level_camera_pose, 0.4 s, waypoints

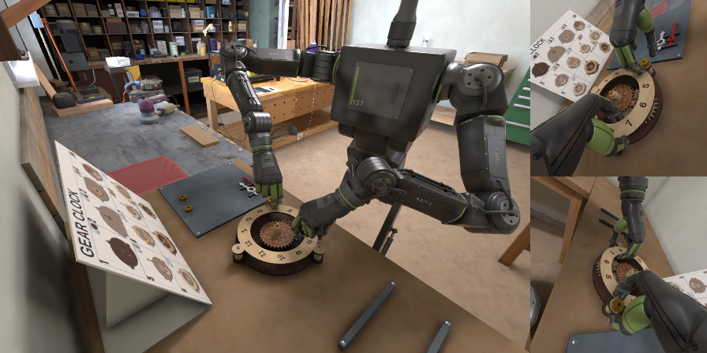R 29 455 587, 1 100 1, 27 0 -96, 32, tips 15 24 124, 24 70 125, 6 70 125, -10 40 66, -22 39 59. L 127 467 450, -2 100 0, 100 2 -5, 26, tips 15 -27 125, 23 -67 125, 6 -69 125, -10 -43 56, -22 -42 51. Base. Camera 1362, 1 54 84, 100 -2 0
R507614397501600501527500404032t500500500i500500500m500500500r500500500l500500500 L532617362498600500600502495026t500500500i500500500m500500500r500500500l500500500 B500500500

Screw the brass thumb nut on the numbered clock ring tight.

R507614397501600500533500406031t500501499i500501500m500499500l501500500 L532617362499600500600501495011t503484496i499507499m500512495l501501500 B500499500
